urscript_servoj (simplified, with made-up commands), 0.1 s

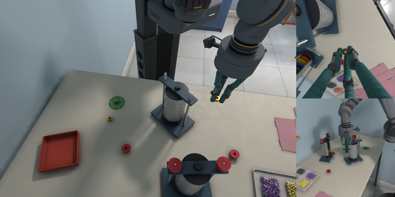R joints 27 -8 17 120 -14 50 -80, 485 -171 176, -1 -1 -100, -75 66 0, 16. Torso joints 796. Base. Camera 668 -539 657, -50 30 -81, 54 84 -2
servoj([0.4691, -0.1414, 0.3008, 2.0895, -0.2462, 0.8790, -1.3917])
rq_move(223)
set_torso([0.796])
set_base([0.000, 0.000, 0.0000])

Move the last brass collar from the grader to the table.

servoj([0.3987, -0.1502, 0.4055, 2.1598, -0.1835, 0.6670, -1.2540])
rq_move(237)
set_base([0.000, 0.000, -0.0001])
